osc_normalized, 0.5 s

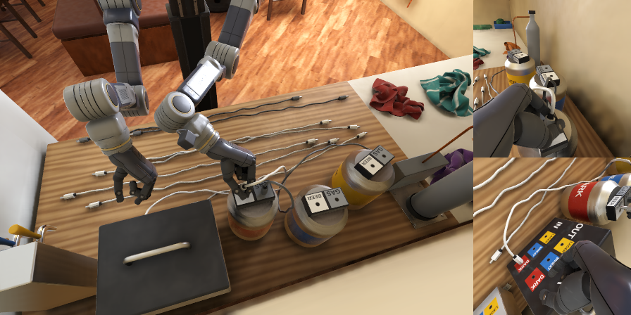R 646 -273 215, 47 -54 -70, 16 83 -53, 12, tips 15 28 125, 15 66 126, 7 43 74, -10 40 66, -22 39 60. L 710 -13 225, 64 -1 -77, -10 -99 -7, 0, tips 25 -44 122, 17 -51 124, 7 -45 62, -10 -44 55, -22 -42 50. Base. Camera 911 -91 736, -50 15 -85, 28 96 0

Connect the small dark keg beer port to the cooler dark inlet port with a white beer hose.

[0.000, 0.000, 0.000, 0.000, 0.000, 0.000, 0.76, 0.000, 0.000, 0.000, 0.000, 0.000, 0.000, 0.000, 0.000, 0.000, 0.000, 0.000, 0.000, 0.000, 0.000, 0.000, 0.060, 0.003, -0.003, -0.002, -0.134, 0.002, 1.00, 0.005, -0.020, -0.010, 0.008, 0.022, -0.007, 0.000, 0.000, 0.000, 0.000, 0.000, 0.000, 0.000, 0.000, 0.000, 0.000, 0.000, 0.000]
